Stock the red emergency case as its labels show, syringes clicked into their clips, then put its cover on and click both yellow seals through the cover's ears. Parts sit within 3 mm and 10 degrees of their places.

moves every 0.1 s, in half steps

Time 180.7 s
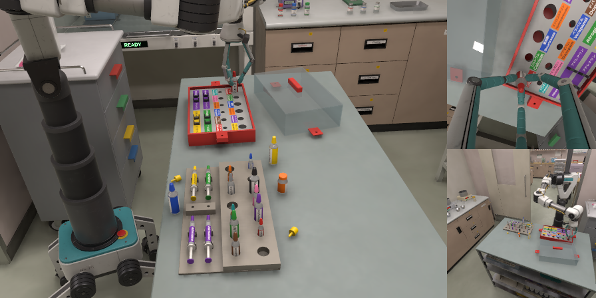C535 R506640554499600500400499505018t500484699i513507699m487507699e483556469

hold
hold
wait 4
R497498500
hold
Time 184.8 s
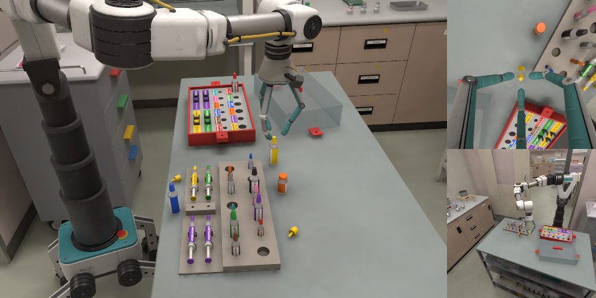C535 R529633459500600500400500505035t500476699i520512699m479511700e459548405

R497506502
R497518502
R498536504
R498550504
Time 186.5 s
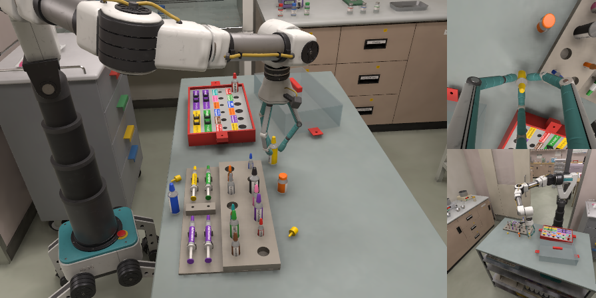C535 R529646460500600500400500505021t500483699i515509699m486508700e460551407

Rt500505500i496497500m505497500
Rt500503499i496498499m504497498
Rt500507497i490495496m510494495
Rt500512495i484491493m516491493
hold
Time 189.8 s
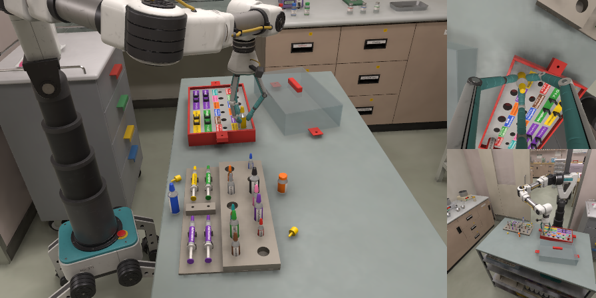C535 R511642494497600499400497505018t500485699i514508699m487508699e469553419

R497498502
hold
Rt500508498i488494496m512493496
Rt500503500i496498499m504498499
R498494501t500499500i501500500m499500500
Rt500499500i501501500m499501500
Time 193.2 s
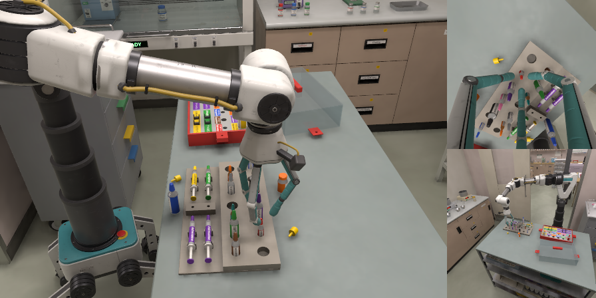C535 R515638391499600500401499488032t500477699i519511700m481511700e429543383

hold
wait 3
R497494502
hold
hold
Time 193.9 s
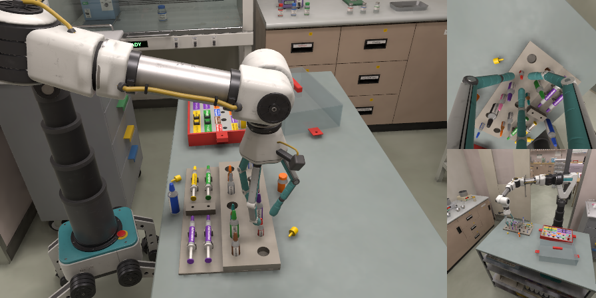C535 R515638391499600500401499488032t500477699i519511700m481511700e428543383

hold
R497518502502500499500t500502500i497498500m503498500
R497540502t500504499i495497498m505497498
R496556501t500515495i481489492m520488492
R496554501t500503500i499500500m501499500
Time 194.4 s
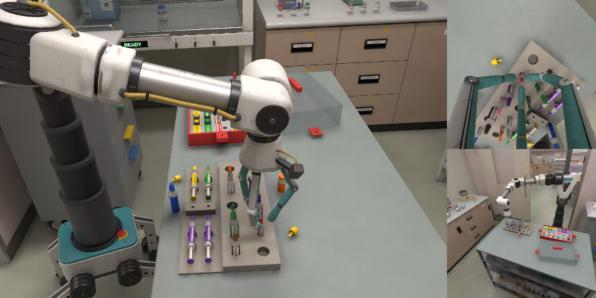C535 R515643391500600500401500488016t500483698i511507697m489507697e429544384

R497536502t500507498i490494497m510494497
R495518504t500494503i510506504m490506504
R497502502
Rt500495502i509505503m491505503
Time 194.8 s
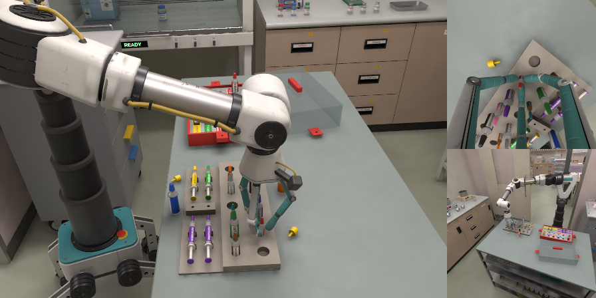C535 R515648391500600500401500488020t500483699i514508698m487508699e430545384

Ri503501501m497502501
hold
Rm501500500
Ri499500500
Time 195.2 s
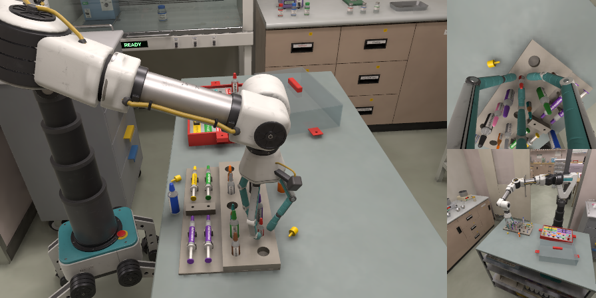C535 R515648391500600500401500488025t500481699i517509699m484510700e430545384

hold
hold
Rt500505500i496498500m504497500
hold
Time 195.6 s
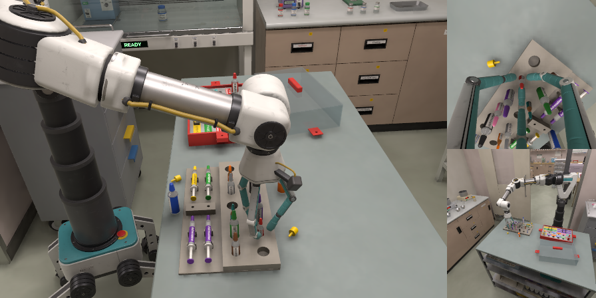C535 R515648391500600500401500488024t500481699i516509699m484510700e430545384

Rt500505500i496498500m504497500
Rt500505500i496497500m505497500
Rt500505500i496497500
Rt500505500i496497500m505497500
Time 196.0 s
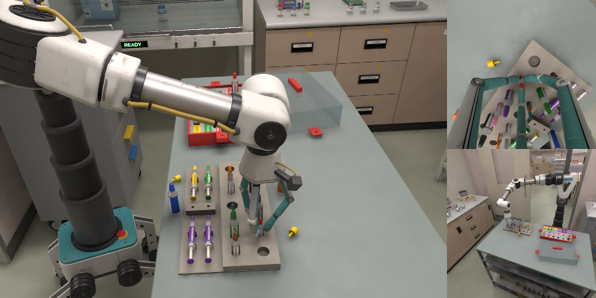C535 R515648391500600500401500488011t500489700i511506699m490506700e430545384

Rt500502499i497499499m503498499
Rt500506497i492495496m509495496
Rt500511495i486492493m514492493
Rt500512495i484491493m516491492
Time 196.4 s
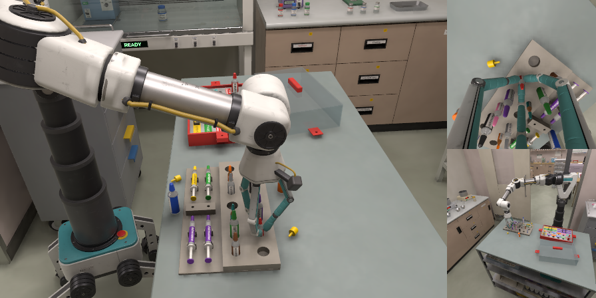C535 R515648391500600500401500488007t500490699i510505699m492505699e430545384

R497486502m515491493
R497468502
R498438501t500510497
R498410501
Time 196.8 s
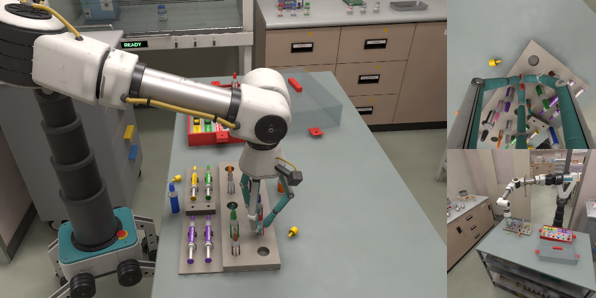C535 R515646391500600500401500488007t500491698i509505699m492505699e429544383

R497390510500498500500
R493382521
R490398549500494500500
R483432582500490500500
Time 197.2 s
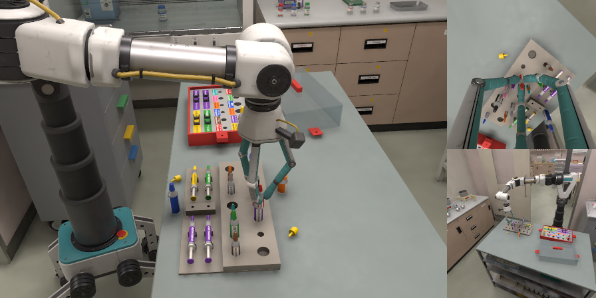C535 R515628393500600501401500487007t500491699i509505699m492504699e426541382

R478466611500486500500
R476488625501484502500
R474496629500484503500
R474498629501486502500
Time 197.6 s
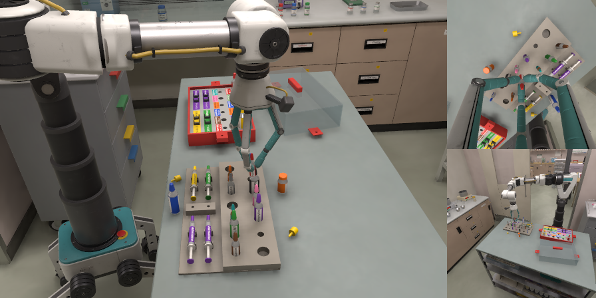C535 R512622414500600500402500478007t500491699i509505699m492504699e428541383

R473498631500486500500
R473498631500484500500
R473496628500484500500t500511496m516492493
R474496629501484502500e552510528
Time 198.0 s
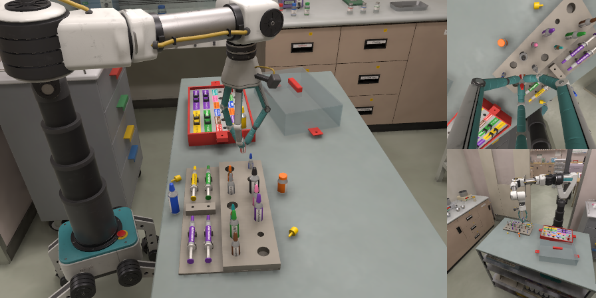C535 R508622436500600500405500469007t500491699i509505699m492504699e434543386

R474496629501484502500
R474496629501484502500
R474498629500484500500
R474498629500486500500
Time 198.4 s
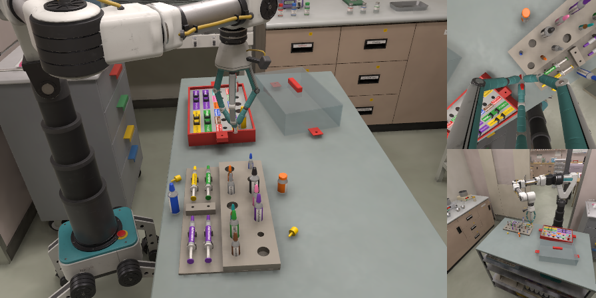C535 R504622458499600500408499460007t500491699i509505699m492505699e444545392

R474498629502486499500
R474496629503484500500
R473502625501484502500e564512562
R475514621500484500500
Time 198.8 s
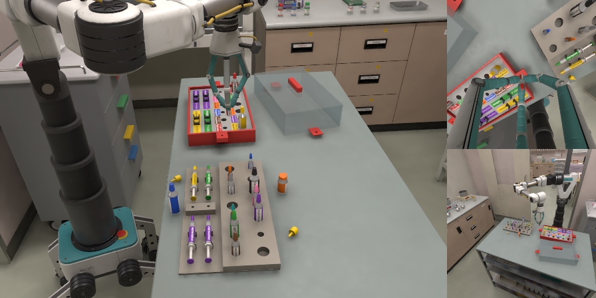C535 R500622480499600500412500452007t500491699i509505699m492505699e457549403

R479536600500488500500
R485566568
R489582534
R493580511
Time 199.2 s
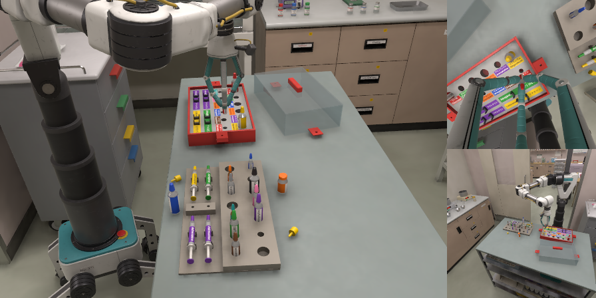C535 R498632494499600500415499448007t500491699i509505699m492505699e464553412

R497556502
R498530501
hold
R496500501499498498500
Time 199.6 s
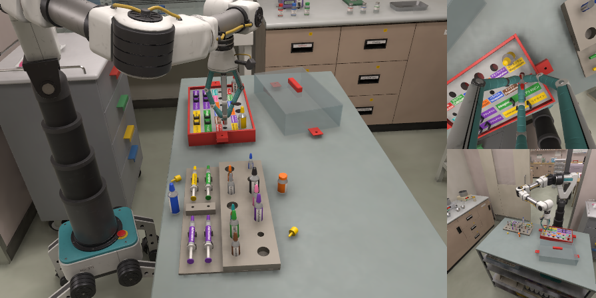C535 R498639494499600500415499447007t500491699i509505699m492505699e464556413

hold
hold
hold
hold
R500500503500500503500
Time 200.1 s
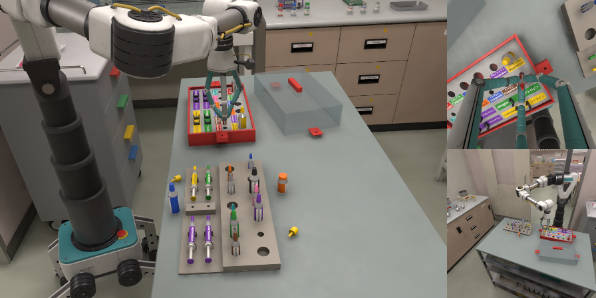C535 R497639494500600500415499447007t500491699i509505699m492505699e464556413

R501502502498500504500
R501506502499502506500
R500508500499502506500
R498512501
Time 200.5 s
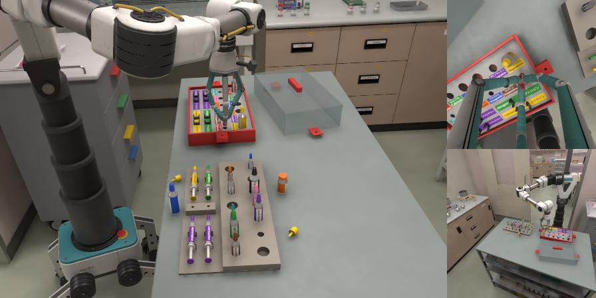C535 R498640494497600499415497447007t500491699i509505699m492505699e465556414

R498516501
R497524502
R496526501
R496520501
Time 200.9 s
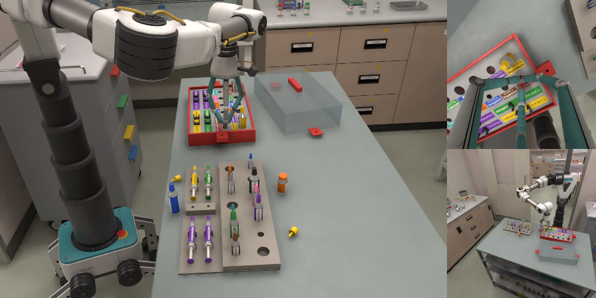C535 R498644494495600499415496447007t500491699i509505699m492505699e465558415

hold
hold
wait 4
R497498500
hold
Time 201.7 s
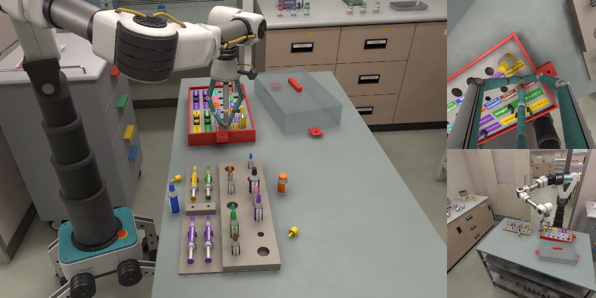C535 R498646494496600499415496447007t500491699i509505699m492505699e465558415

hold
hold
Rt500507498i488494495m512494495
R498496501t500502499i496498498m504498498
R498494501t500499500i501500500m499500500
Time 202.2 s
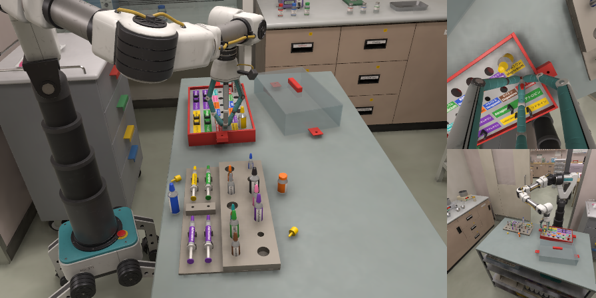C535 R498646494496600499415496447008t500490699i510506699m491505699e465558414

R498490501t500499500i501501500m499501500
R497470502t500498500i501501500m499501500
R497444502t500498500i502501500m498501500
R497410500t500494500i505502500m495503500
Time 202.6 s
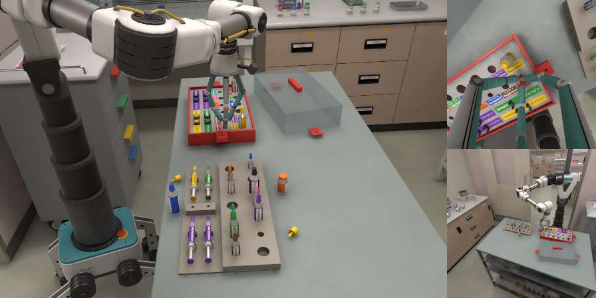C535 R498640494496600499415496447013t500487699i512507699m489506699e465557414

R499392488t500493500i506503500m493504500
R500404454t500494500
R500432416
R500464383
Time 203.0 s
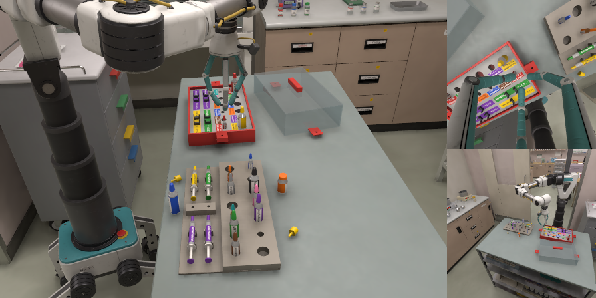C535 R498625485496600499415496447027t500480699i517510699m483510699e461551408

R502482369
R501494365499498498500
R502498366
R502498366
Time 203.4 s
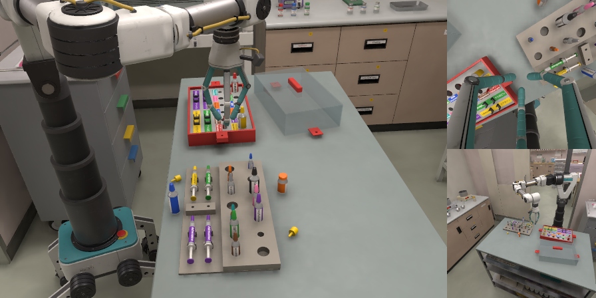C535 R499624461497600499415497447027t500480699i517510699m483510699e447547394

R502496366499500498500
R504496365
R504498365
R504498365500500497500
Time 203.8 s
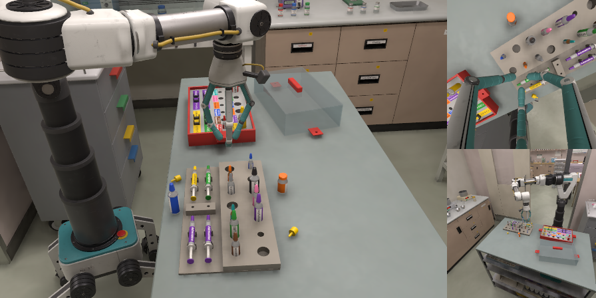C535 R500624441497600499415497447027t500480699i517510699m483510699e433543385

R502498366
R502496366
R502496366
R504496365e451488480
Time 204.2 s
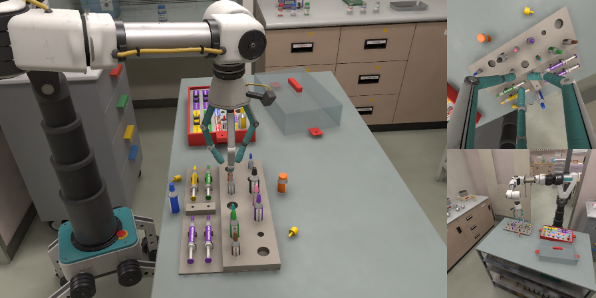C535 R500625417498600500415498447027t500480699i517510699m483510699e422539380

R504496365500500497500e458492485
R502496366e462496487
R500500368
R501514378
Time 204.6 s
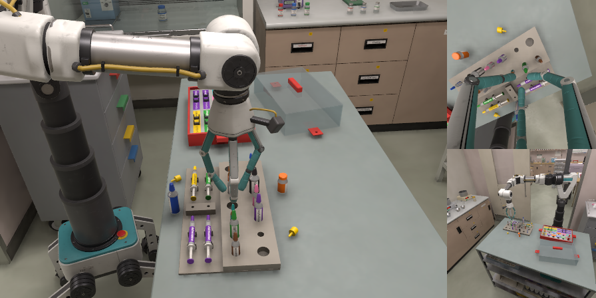C535 R501624394499600501415499447027t500480699i517510699m483510699e415538378

R501532395499500498500
R500548432
R498554468
R497540492
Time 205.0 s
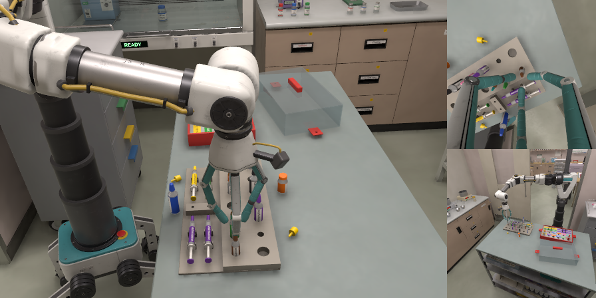C535 R502633379499600501415500447027t500480699i517510699m483510699e414538378

hold
hold
hold
hold
hold
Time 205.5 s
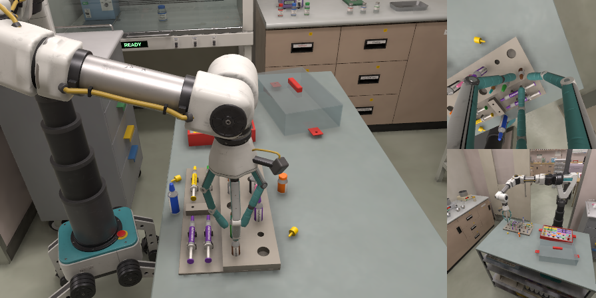C535 R502635379499600500415500447027t500480699i517510699m483510699e415538378

R498496504
hold
R498496504
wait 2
R497522502
R497546500499500498500
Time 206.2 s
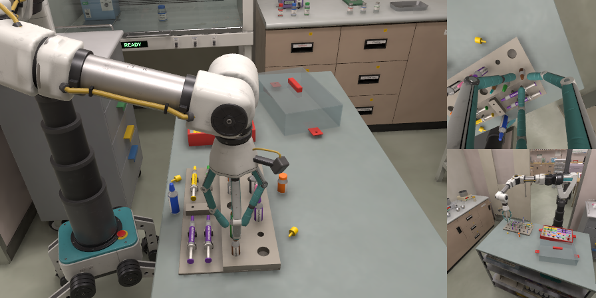C535 R502635380499600500415500447027t500480699i517510699m483510699e415538378

R497564500
R497562500
R496542501
hold
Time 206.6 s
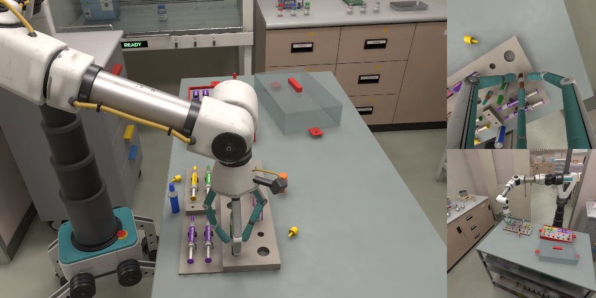C535 R502646379500600500415500447027t500480699i517510699m483510699e418540379

hold
hold
Rt500501500i498499500m502499500
Rt500503500i496498500m504498500
